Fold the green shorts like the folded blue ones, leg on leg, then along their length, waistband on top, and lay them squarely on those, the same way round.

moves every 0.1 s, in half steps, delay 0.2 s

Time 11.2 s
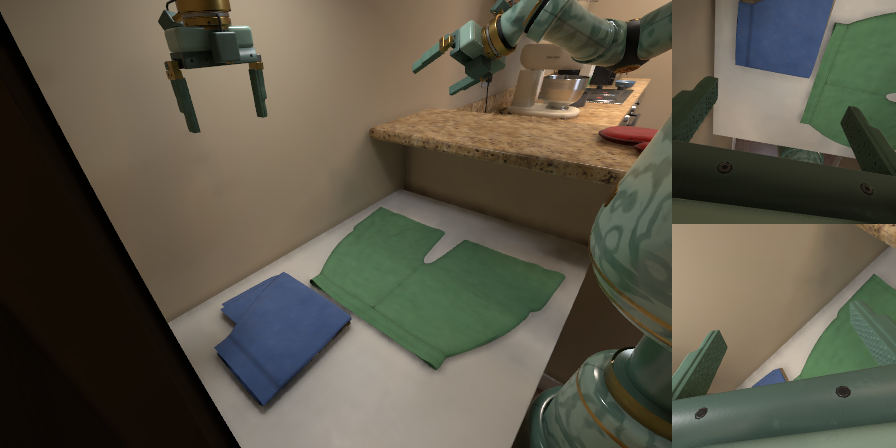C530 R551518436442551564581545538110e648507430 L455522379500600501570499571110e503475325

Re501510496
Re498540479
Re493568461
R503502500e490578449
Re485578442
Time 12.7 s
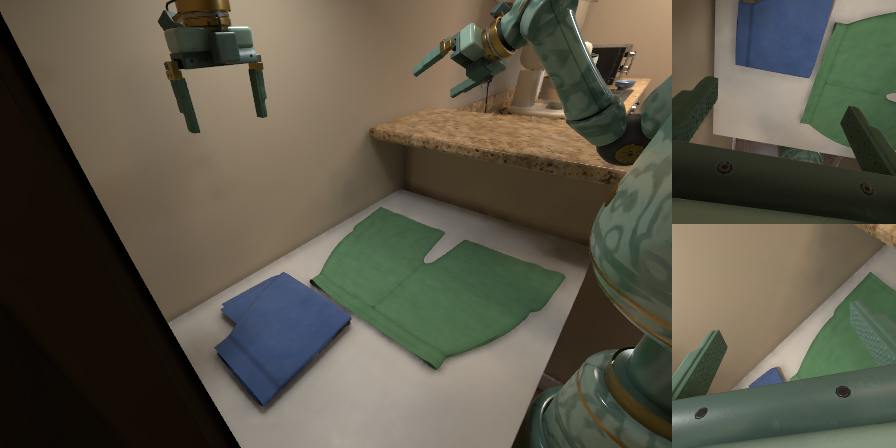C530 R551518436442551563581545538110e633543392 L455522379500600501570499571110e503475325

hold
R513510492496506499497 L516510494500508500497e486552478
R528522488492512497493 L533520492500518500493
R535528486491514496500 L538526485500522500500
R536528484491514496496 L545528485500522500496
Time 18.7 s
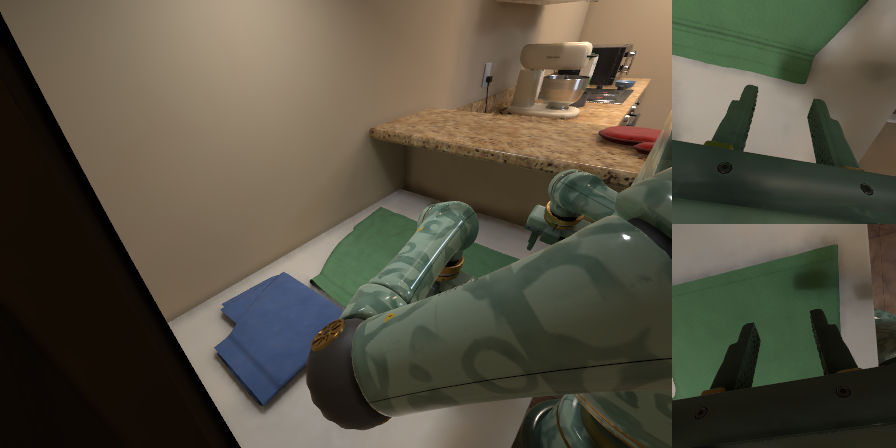C530 R622620409511594531573513433046e663582338 L540618355500600500572500430046e501562294

R500518500e496530499 L498518499e478510514
R500508500e497514500 Le485496511
R500502500
L502500501
hold
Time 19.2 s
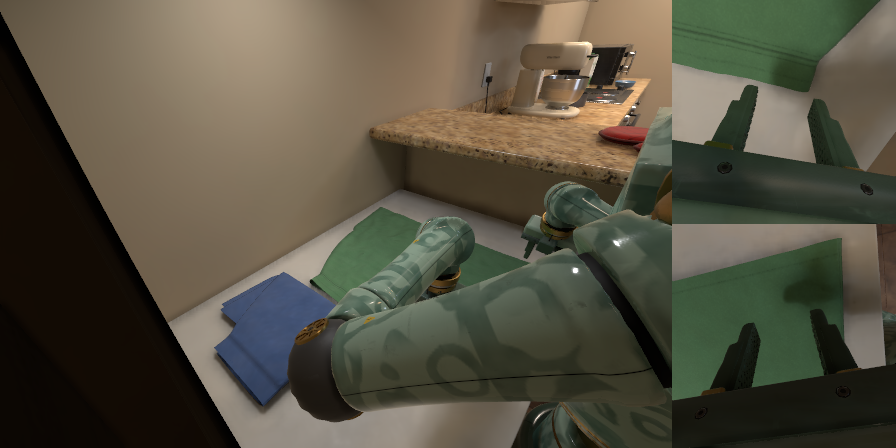C530 R622625409511594531573513433046e663591338 L540623355499600500571500430046e495566298

hold
R509508504498500499500 L500508500
R520516507497502498500 L501518498
R527522510495502497500 L503524500
R531524512493502495500 L503526500
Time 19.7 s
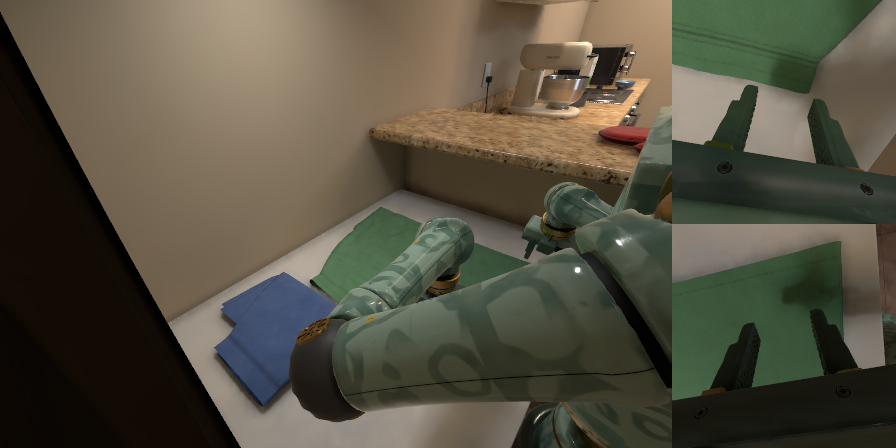C530 R624627410512595530573512433046e664590339 L540625355500600500571500430046e496567298

R531526515493502495500 L500528500
R531528515492502497500 L500530500
R534528514493502495500 L500530500
R532524513493502495500e516500519 L501528498
R527522510493502495500 L501526498
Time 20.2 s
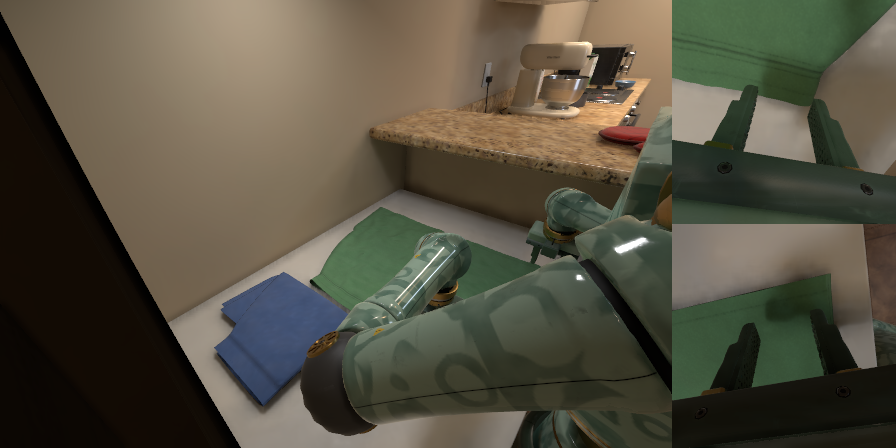C530 R631634413516596524572505431046e666591342 L540632355500600500571500430046e498570297

R523518509495502497500 L502520501501500498500
L500510500
R504502501
hold
R500500500
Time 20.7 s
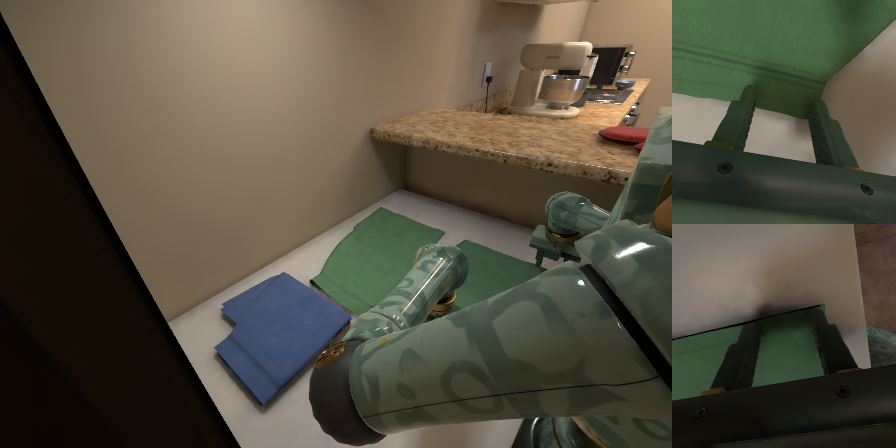C530 R637638415519596520572500430046e669591345 L540637355500600500572500430046e500572295

L500502500
R498504499 L500506500
R500508497 L500510500
R501510498 L500514500
R500510497 L500516500
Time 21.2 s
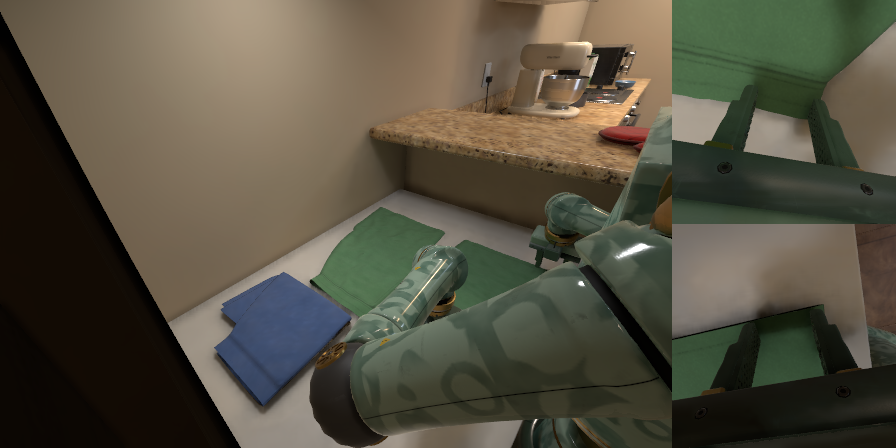C530 R637639415519596520572500430046e669591345 L540638355500600500572500430046e501573295

R498512496 L501516498
R500512497 L501516498
R500510497 L500516500
R500510497 L502514501
hold
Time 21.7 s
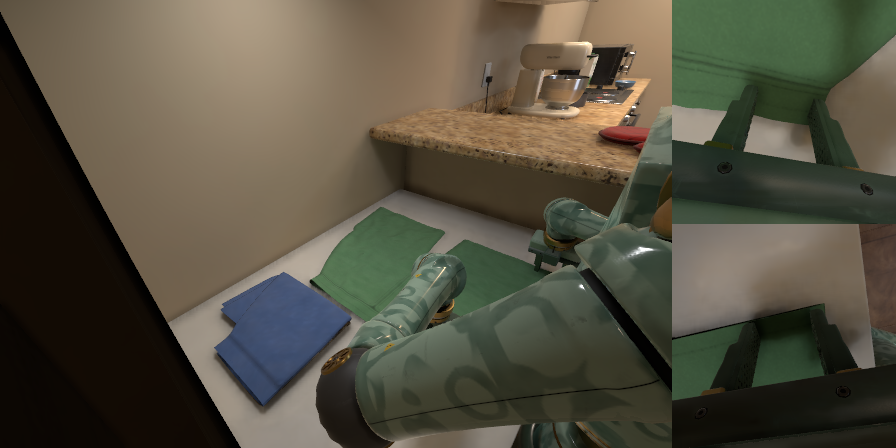C530 R636642415519596520572500430046e670590345 L540642355500600500572500430046e502574295

hold
R498508499498500499495 L500508500498500499495
R498506499497500500490 L501506498498500499490
R501506498
R501506498497500498493 L501506498500500500493
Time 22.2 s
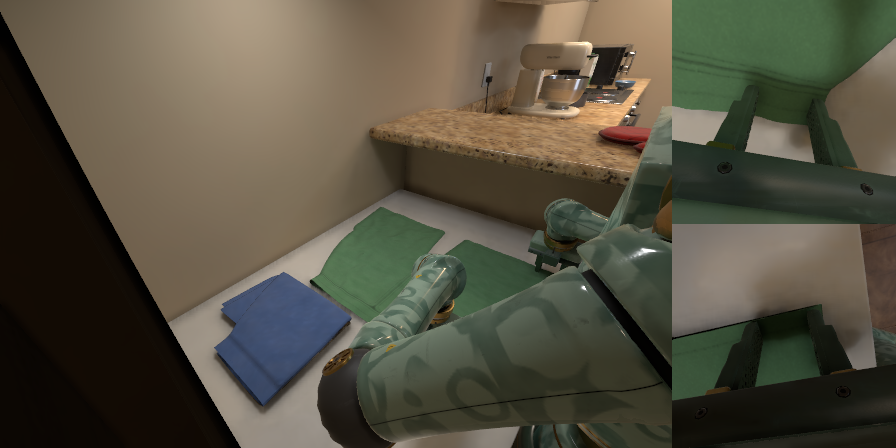C530 R636642415519596521571501430036e670590345 L540642355500600500571500430036e502574295

hold
R501506498498500499495 L501506498498500499494
hold
R503506500498500499493 L501506498499500502494
hold
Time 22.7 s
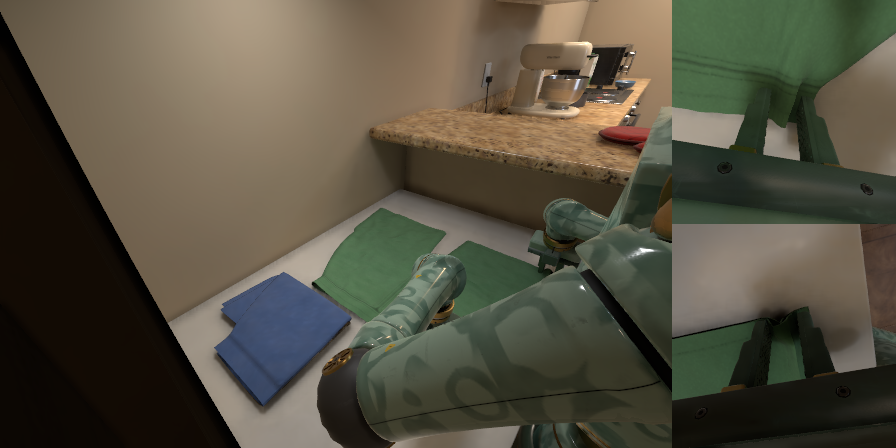C530 R636642415519596520571501430025e670590345 L540642355501600500571500430025e502574295

R503506500498500499495 L500506497498500499494
hold
R503506500500500500493 L498506499500500500494
hold
R503506500498500499495 L500506497499500502495
